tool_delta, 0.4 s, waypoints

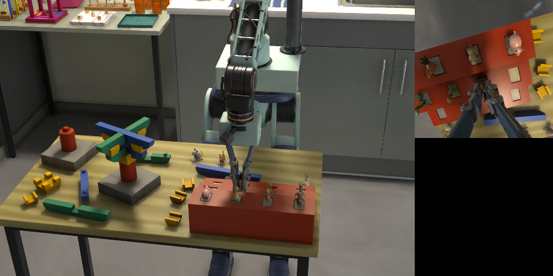R 60 828 1248, 0 100 0, -98 0 20, 10. Base. Camera 927, -1 49 87, 100 3 0

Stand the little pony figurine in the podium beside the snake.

R501500507500500500490 B500500500
